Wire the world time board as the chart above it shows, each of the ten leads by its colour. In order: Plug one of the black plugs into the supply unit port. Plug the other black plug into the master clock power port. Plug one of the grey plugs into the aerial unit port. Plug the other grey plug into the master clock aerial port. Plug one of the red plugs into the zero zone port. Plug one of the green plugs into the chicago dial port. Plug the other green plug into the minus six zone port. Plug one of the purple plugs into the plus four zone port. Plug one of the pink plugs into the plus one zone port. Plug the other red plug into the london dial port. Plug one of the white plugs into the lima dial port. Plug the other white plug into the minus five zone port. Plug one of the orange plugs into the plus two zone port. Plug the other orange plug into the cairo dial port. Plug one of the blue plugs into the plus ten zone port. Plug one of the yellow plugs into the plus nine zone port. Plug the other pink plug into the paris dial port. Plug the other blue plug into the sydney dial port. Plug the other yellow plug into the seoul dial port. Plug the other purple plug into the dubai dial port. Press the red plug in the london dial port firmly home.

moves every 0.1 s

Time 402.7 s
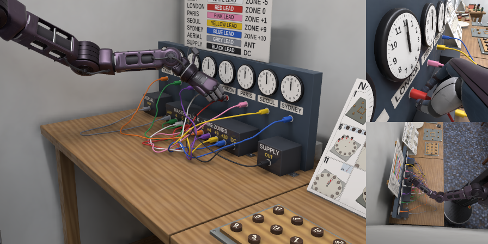C518 R532590587555575536556499417005t513527604i513552606m505537562r492534555l483533550e427558583

R498500500t500501500i501495499
Rt501508497i502487496m500500499r500500499l500500499
Rt501515495i503480493m500500497r500500497l500500498
Rt502517493i504479491
Rt501520492i504478490m500500497l500500498
R500499502t502522491i505476489m500500497r500500498l501500498
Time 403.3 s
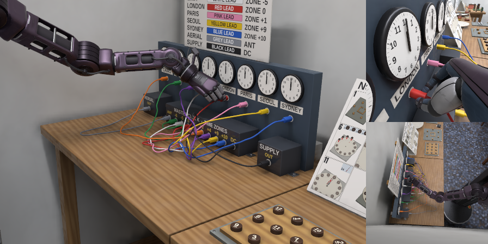C518 R532591586555575536556499417002t514529604i513549605m506537559r492534553l482533548e427558583

R502499503r500500498
R503499504i505475488m500500497r500500498l500500498
R504500506r500500498l500500498
R505501507
R506501507t504521491m500500498r500500498l500500498
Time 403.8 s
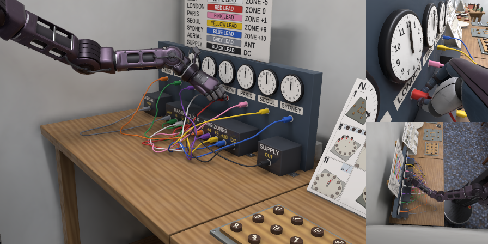C518 R533590587555575536555500417001t511529604i513550605m506537555r492533550l482533545e429557582

hold
R504502506
Rm500501498r500501499l500501499
hold
hold
R500500502t503511496i502487495m500500501
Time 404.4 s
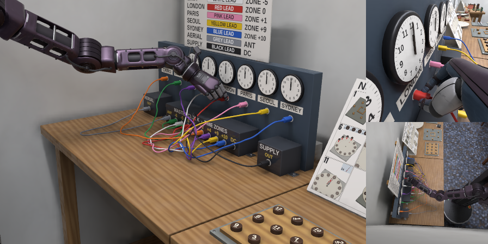C518 R534590587555576536555500417002t509530603i513550605m506538552r492534548l482534543e429556582

R497499499t501500500i500499500r500499500l500499500
R497498499t500498500i500502500m500499501
R497495498t500496500i500504500
R491486493499500500500t501491500i500509499m500500502r500500502l500500501
R483478486t502491501m500500502r500500503l501499503
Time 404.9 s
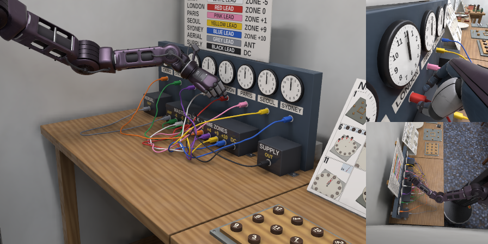C518 R531587585555576536556499417011t509523603i513557605m506537555r492533549l482533544e426558584

R469477478499500502500t503494501i500505500m500499506r500500506l501500505
R457480472498500503500m500499506r499501504
R450483469498500503500r499500503
R449484469498500503500t501500500m499500503r500500502l500500502
R451486471498500504500r500500502e476512506
